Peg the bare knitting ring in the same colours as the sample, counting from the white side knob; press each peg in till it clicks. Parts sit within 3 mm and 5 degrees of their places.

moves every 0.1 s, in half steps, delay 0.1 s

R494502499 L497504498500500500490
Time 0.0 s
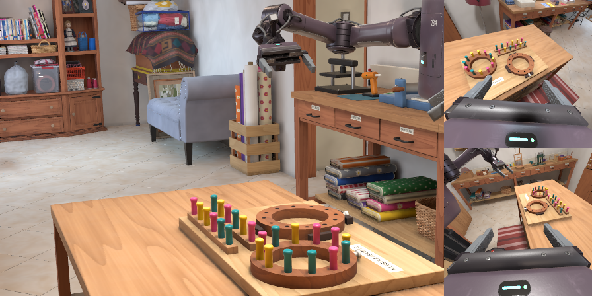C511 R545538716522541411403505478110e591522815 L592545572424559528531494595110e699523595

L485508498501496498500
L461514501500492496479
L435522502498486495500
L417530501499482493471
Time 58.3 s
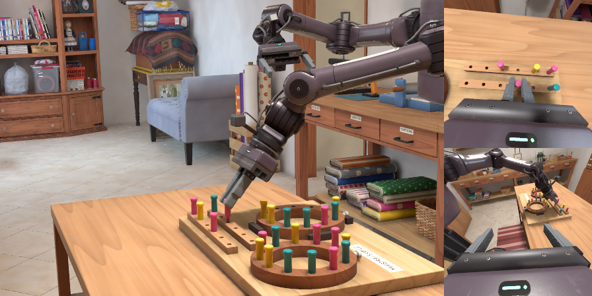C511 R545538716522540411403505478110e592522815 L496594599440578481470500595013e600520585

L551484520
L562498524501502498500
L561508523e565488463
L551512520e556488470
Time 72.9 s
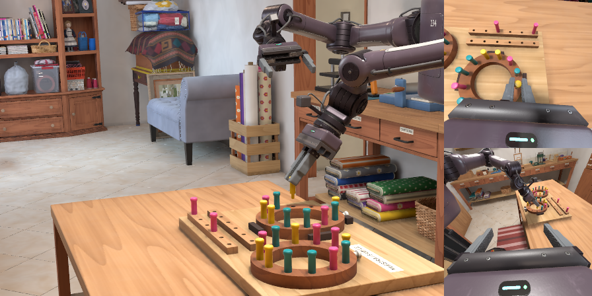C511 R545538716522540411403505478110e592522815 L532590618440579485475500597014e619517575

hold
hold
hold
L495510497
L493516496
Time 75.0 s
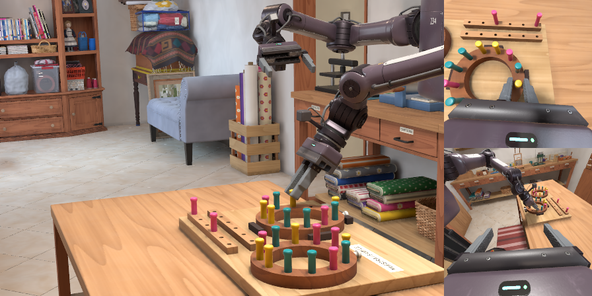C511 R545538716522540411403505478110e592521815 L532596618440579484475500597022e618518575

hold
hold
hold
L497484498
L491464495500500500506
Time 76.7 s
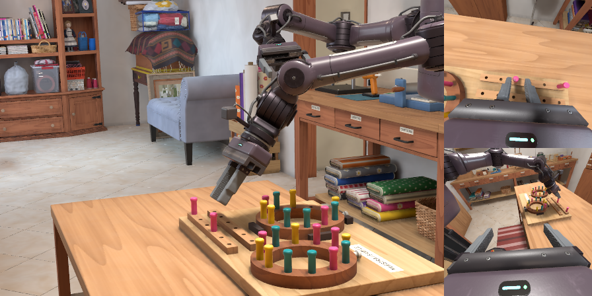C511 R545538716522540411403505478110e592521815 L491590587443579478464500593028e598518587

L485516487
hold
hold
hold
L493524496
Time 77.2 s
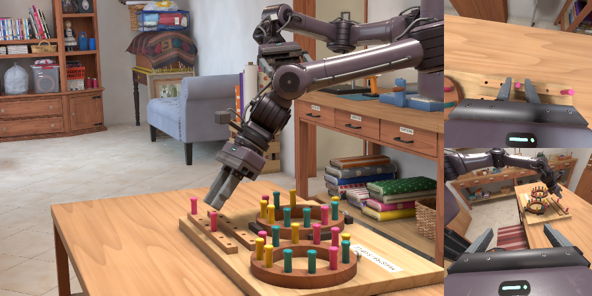C511 R545538716522540411403505478110e592521815 L489591585443579478464500593028e595519589

L493542496
L492540498
L493526496
L496516495
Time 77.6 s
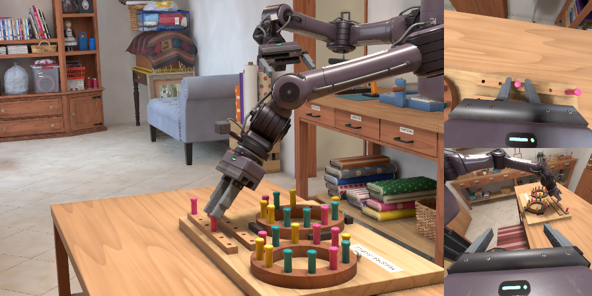C511 R545538716522540411403505478110e592521815 L488597585443579478464500593028e594521590

hold
hold
L493506496500500500472
hold
hold
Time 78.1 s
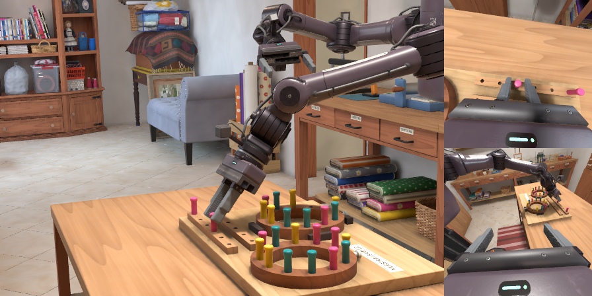C511 R545538716522540411403505478110e592521815 L488598585443579477464500593028e594522590

hold
hold
hold
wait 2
L493484496
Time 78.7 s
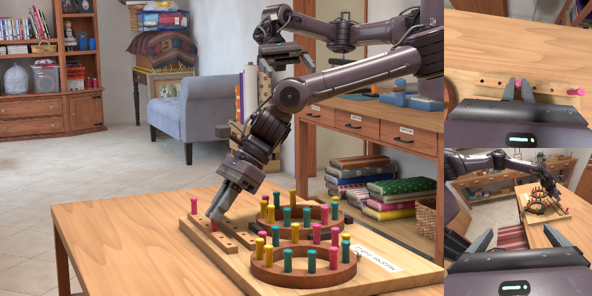C511 R545538716522540411403505478110e592521815 L488598585443579477464500593013e594522590

L497462498
L505448503
L521448512
L542456524501502498500
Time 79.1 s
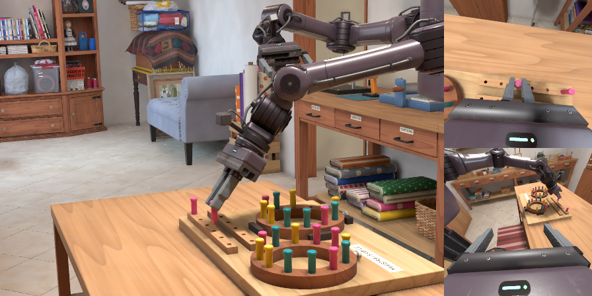C511 R545538716522540411403505478110e592521815 L489590586443579477464500593013e596519588

L563470536501504498500
L574486540500504500500
L577496543
L577502546503504499500
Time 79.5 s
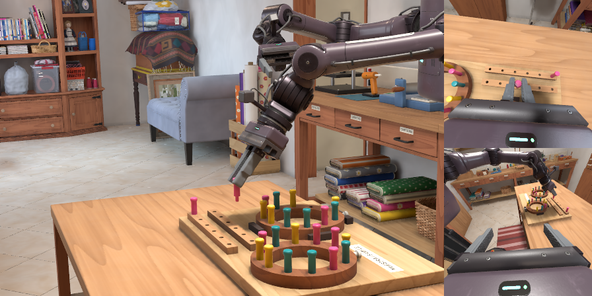C511 R545538716522540411403505478110e592521815 L503582593442579478466501594013e606516581

L577506546
L578508544501504498500
L578510544501504498500
L578516544501504498500
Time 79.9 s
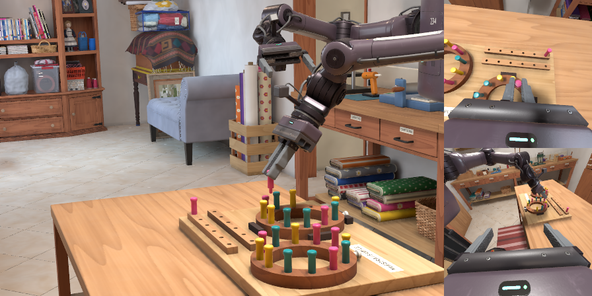C511 R545538716522540411403505478110e592521815 L521581604441579480468500595013e618515576

L577522543501504498500
L563534536
L545542526500502500500
L524540514
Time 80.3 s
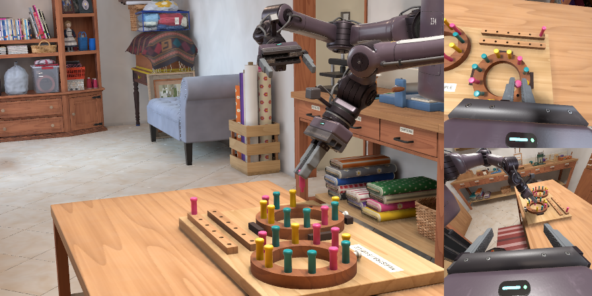C511 R545538716522540411403505478110e592521815 L538585613441579482470500596013e625516573

L507532504501502498500
L498520499
hold
hold
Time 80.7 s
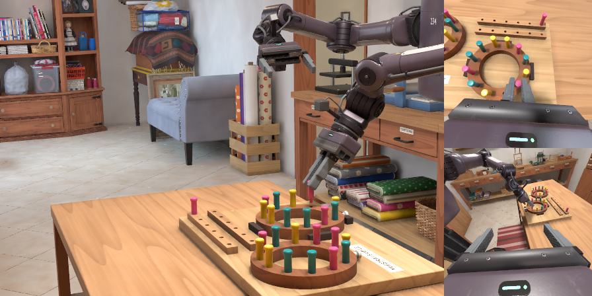C511 R545538716522540411403505478110e592521815 L541591616441579483472500596013e627517573

hold
L497510498
L497518498
L496520495
L496518495
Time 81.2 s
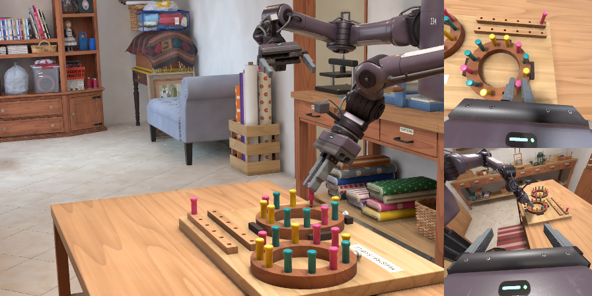C511 R545538716522540411403505478110e592521815 L541593616441579483472500596013e626518573

L499522497
L502530497
L503536495
L501536494
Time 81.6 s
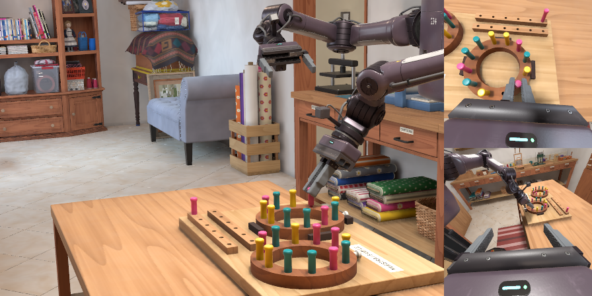C511 R545538716522540411403505478110e592521815 L541595616440578483471499596013e627518573

L501536494
hold
hold
hold
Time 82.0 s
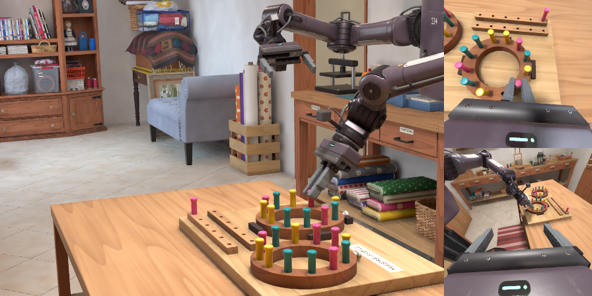C511 R546538716522540411403505478110e591521815 L541596616439578483471499596013e627519573

L500518496e521486496
L498508496498500495510
L498506496500500496509
hold
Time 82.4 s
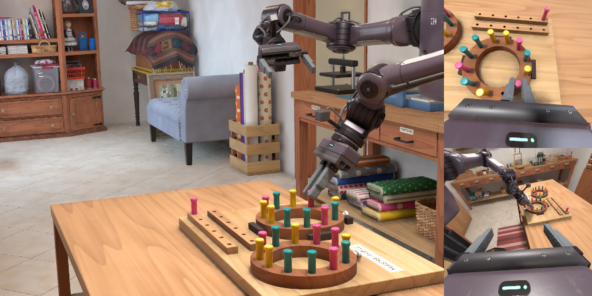C511 R545538716522540411403505478110e591521815 L541596616441579482472500596013e626517573

hold
hold
hold
L496504500
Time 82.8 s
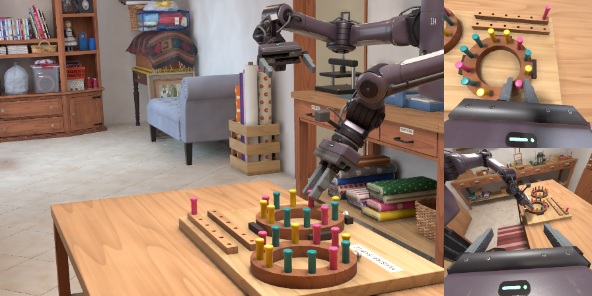C511 R545538716522540411403505478110e592521815 L541597615441579483472500596022e626517573

hold
hold
hold
L497484498
L494462499500500500506
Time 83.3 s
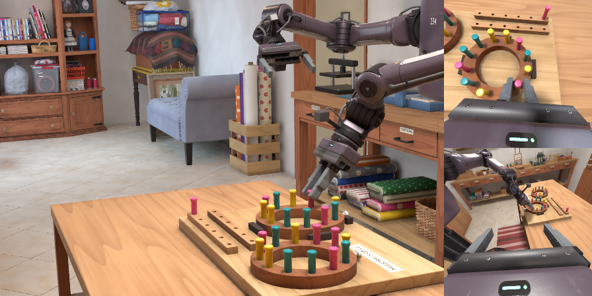C511 R545538716522540411403505478110e592521815 L541596616441579483472500596022e625517573

L471456498
L445462499500502500500
L416474498501504498500
L397488499501506498500
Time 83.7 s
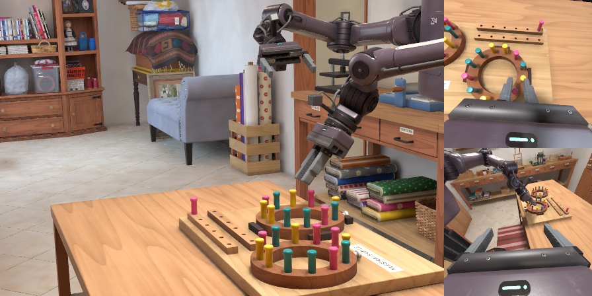C511 R545538716522540411403505478110e592521815 L536587616441579483472500596023e622516574

L390498500500506500500
L390502500500506500500
L388502499500506500500e454492524
L388504499500504500500e452492528
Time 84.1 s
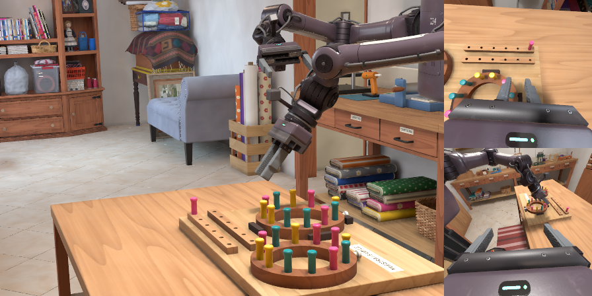C511 R545538716522540411403505478110e592521815 L513585616440579486477500597028e607516580

L387508500500504500500e452494532
L390514500500506500500
L402522499500506500500
L420532499
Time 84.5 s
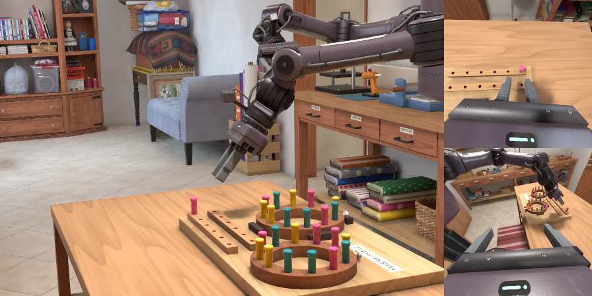C511 R545538716522540411403505478110e592521815 L489585617440579488480500598028e592517592

L448534498499502502500
L470532497
L487522495
L493512496
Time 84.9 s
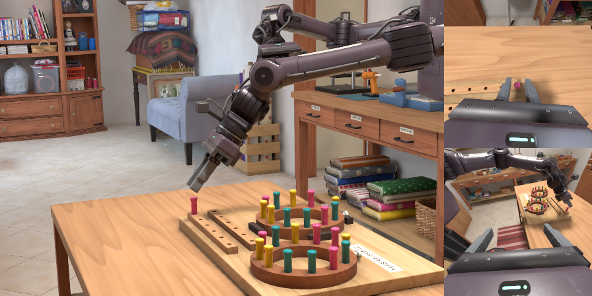C511 R545538716522540411403505478110e592521815 L478591617440579489482500598028e584520601

hold
hold
Re520510518 L493524496
L493540496
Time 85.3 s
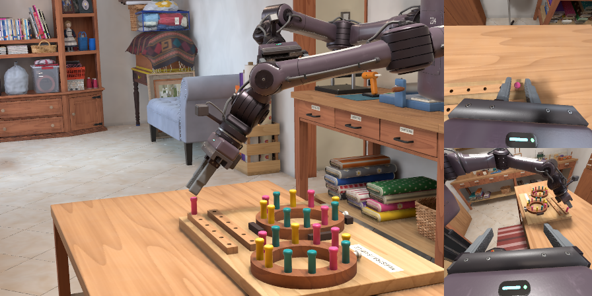C511 R545538716522540411403505478110e592521815 L478591617439579489482500598028e584520601

L493540496
L492526498
L494518499
hold
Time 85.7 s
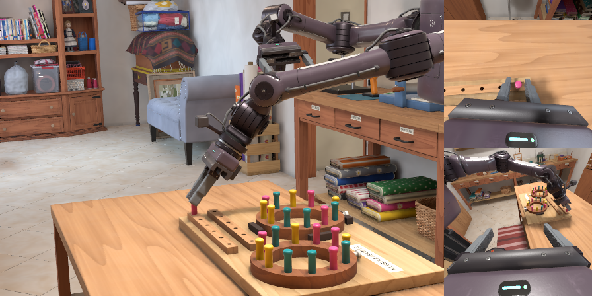C511 R545538716522540411403505478110e592522815 L478598616439579489482500598028e584524602

hold
L495506497501500498472
hold
hold
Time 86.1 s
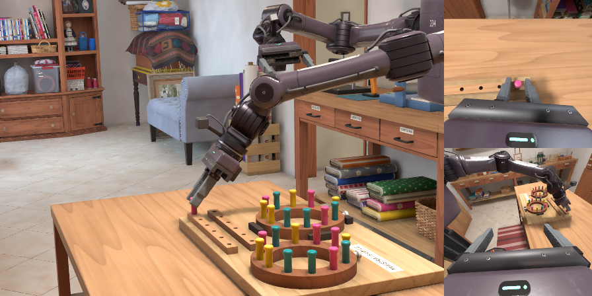C511 R545538716522540411403505478110e592522815 L478598617440579489482500598028e584524602

hold
hold
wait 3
L492484498
L495462497
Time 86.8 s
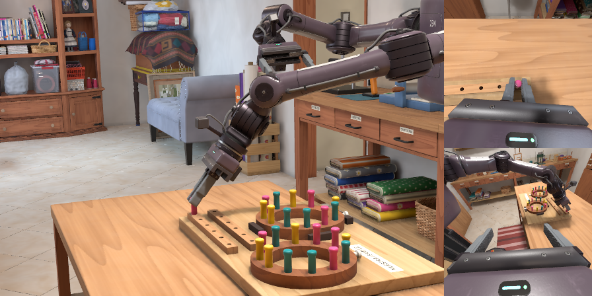C511 R545538716522540411403505478110e592522815 L478598617440579489482500598014e584524602

L510446494
L532446493500498500500
L560454491500494500500
L586470487501492498500
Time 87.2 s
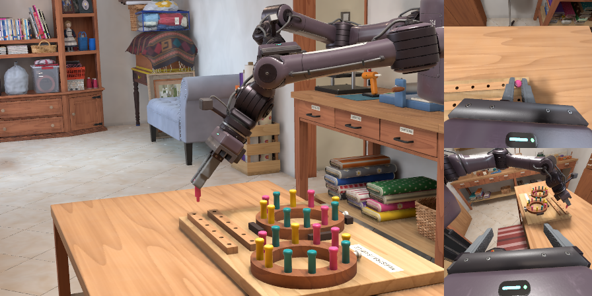C511 R545538716522540411403505478110e592522815 L482587616439579489482500598014e587519597

L598488485501492498500
L603500485501492498500
L604506488501492498500
L604506488501490498500
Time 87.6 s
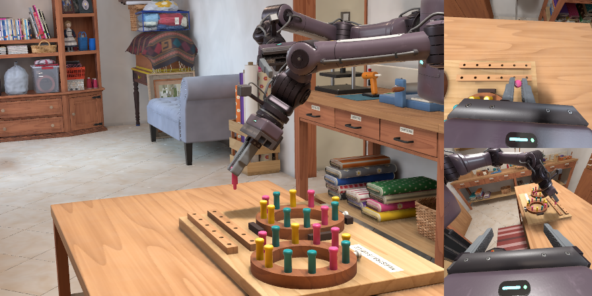C511 R545538716522540411403505478110e592522815 L503581614440579485476500597014e602517583

L605508486499490497500e593486454
L603510485499492497500
L603514485501492498500
L600522486501492498500
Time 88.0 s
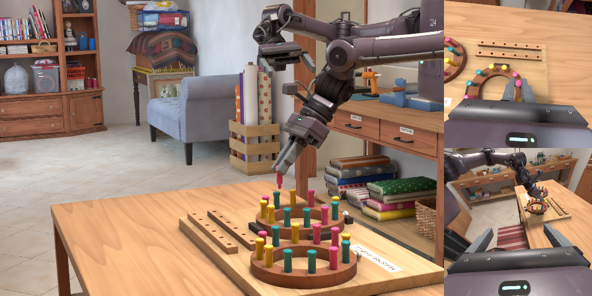C511 R545538716522540411403505478110e592522815 L527582611441579481470500595014e618516575

L585532488501492498500
L565542491501494498500
L535542495
L512536495500498500500
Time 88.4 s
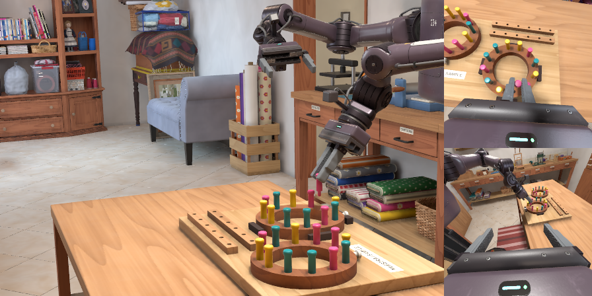C511 R545538716522540411403505478110e592522815 L546587609443579478464500593014e633516572

L500524496
hold
hold
hold
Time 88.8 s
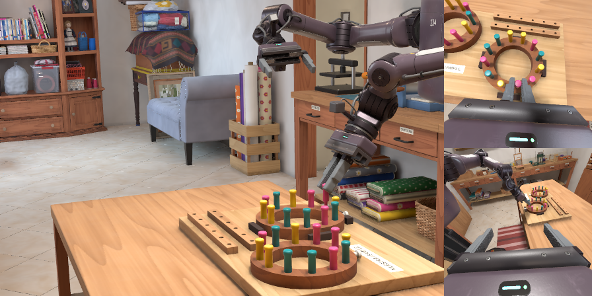C511 R545538716522540411403505478110e592522815 L548591609443579478463500593014e634517571

hold
L498510499
L498516499
L498518499
L497516498
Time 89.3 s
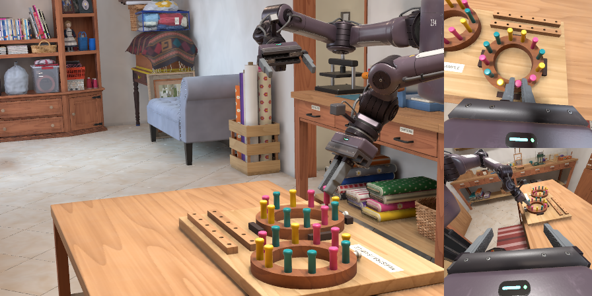C511 R545538716522540411403505478110e592522815 L549593609443579478463500593014e634517571

L498522496
L500530496
L500534496
L501536494
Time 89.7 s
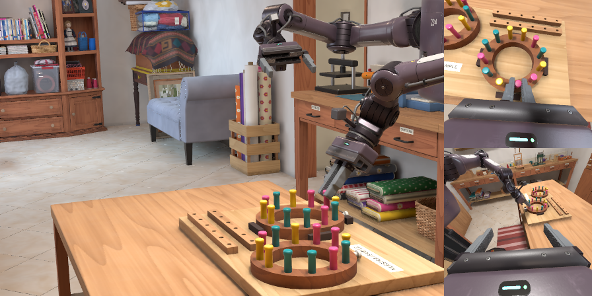C511 R546538716522540411403505478110e592522815 L549595609442578477463500593014e634518571

hold
L503534490
hold
hold
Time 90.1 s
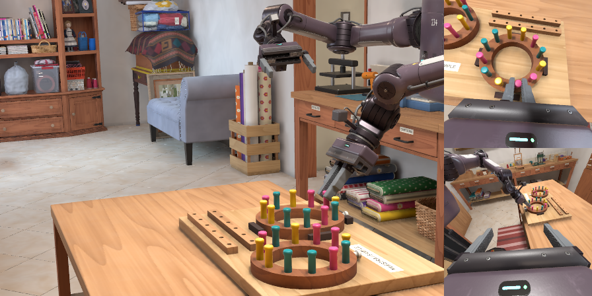C511 R546538716522540411403505478110e591522815 L549596609441578478463499593014e634518571

L499514497
L498506499501500494510
L497504498500500496508
hold
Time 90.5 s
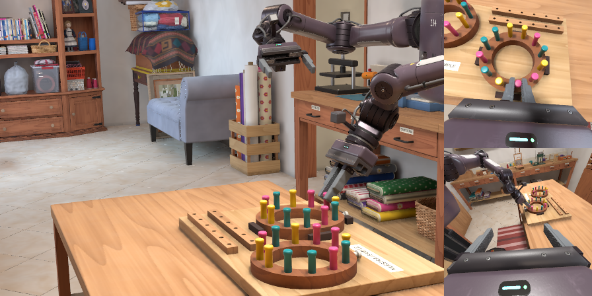C511 R545538716522540411403505478110e591522815 L549597609443579478463500593014e634518571

hold
hold
hold
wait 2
L497482498
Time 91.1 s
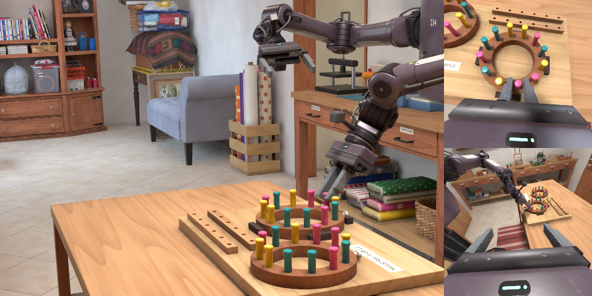C511 R545538716522540411403505478110e592522815 L549597609443579477463500593022e633518572

L498454499
L501430498
L504418500500500500538
L508416502
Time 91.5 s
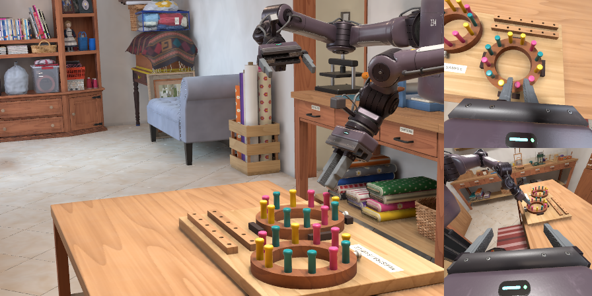C511 R545538716522540411403505478110e592522815 L549587609443579478464500593022e635516571

L514424503501500498540
L515442502501500498540
L511462501500500500540
L504482500500500500540
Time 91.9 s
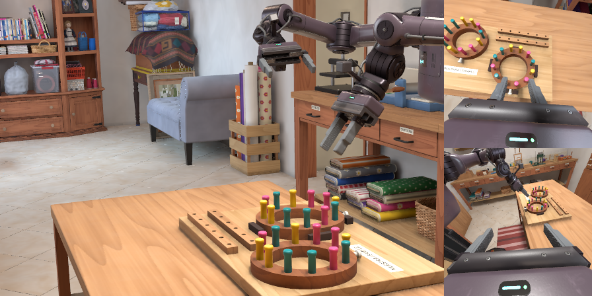C511 R545538716522540411403505478110e592522815 L552570611443579478464500593052e636514571

L497496498500500500540
L495504497500500500529
hold
L497504498
